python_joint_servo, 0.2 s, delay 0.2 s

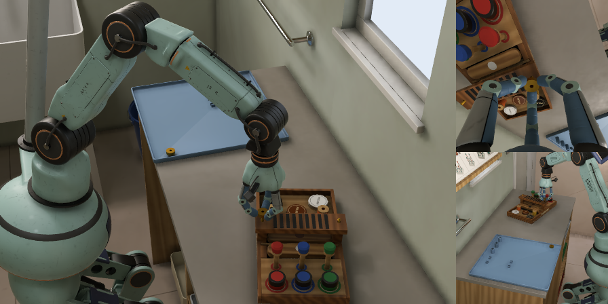R joints 43 19 92 8 61 -156, 367 -337 120, 0 -1 -100, -34 94 -1, 20, tips 0 -18 146, 16 9 146, -15 9 146. Torso joints 164. Base. Camera -55 -1416 1189, 24 75 -61, 95 -30 0
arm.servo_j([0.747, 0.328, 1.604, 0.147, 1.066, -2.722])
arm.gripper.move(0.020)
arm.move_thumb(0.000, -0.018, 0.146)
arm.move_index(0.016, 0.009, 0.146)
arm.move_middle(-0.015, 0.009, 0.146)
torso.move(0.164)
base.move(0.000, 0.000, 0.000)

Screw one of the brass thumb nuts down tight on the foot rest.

arm.servo_j([0.748, 0.333, 1.607, 0.157, 1.063, -2.737])
arm.gripper.move(0.005)
arm.move_thumb(0.000, -0.009, 0.142)
arm.move_index(0.006, 0.003, 0.141)
arm.move_middle(-0.005, 0.001, 0.140)
